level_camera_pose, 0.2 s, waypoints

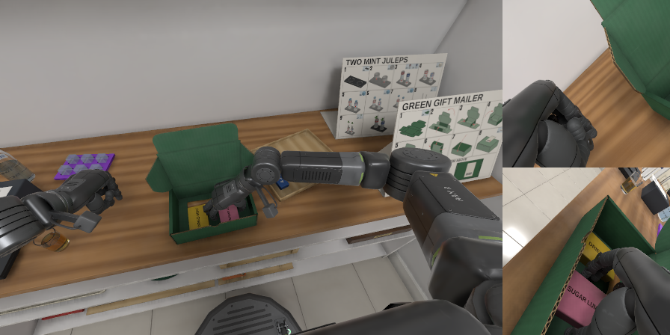R -65 563 297, -4 99 12, -97 -1 -26, 69, tips 15 6 125, 24 87 125, 6 94 125, -10 40 65, -22 39 59. L -330 444 273, 1 97 26, -5 26 -96, 0, tips 21 -44 80, 18 -48 124, 6 -44 74, -10 -40 66, -22 -39 60. Base. Head -12 48. Camera 1384, 1 77 64, 100 -1 0
R484641324496599512403499474069t500500500i500500500m500500500r500500500l500500500 L417611318501597526495526404000t500500500i500500500m500500500r500500500l500500500 B500500500 E500500

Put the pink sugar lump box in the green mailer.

R484636324497599512403500474067m501497500r500500501 Li499499500
